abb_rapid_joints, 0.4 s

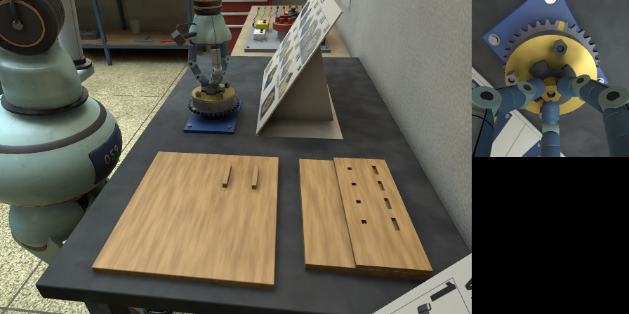R joints -22 7 133 -6 33 -89, 298 123 958, 0 -1 -100, -43 90 0, 14, tips 0 -14 146, 14 8 146, -13 8 146. Torso joints 282. Base. Camera 443 -610 1246, -11 82 -57, 99 11 -3
MoveAbsJ [-21.9,7.4,133.4,-5.6,32.8,-89.1], vmax, fine, tool0;
g_MoveTo 14.2;
Set_thumb [0.0,-14.5,146.4];
Set_index [14.0,7.6,146.3];
Set_middle [-12.8,7.7,146.2];
Set_torso [282.0];
Set_base [0.0,0.0,0.0];

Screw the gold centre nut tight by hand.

MoveAbsJ [-21.9,7.4,133.2,-5.2,33.1,-33.2], vmax, fine, tool0;
g_MoveTo 0.0;
Set_thumb [0.0,-5.0,141.7];
Set_index [0.6,1.2,139.3];
Set_middle [-0.3,-0.1,139.2];
Set_base [0.1,0.0,0.0];
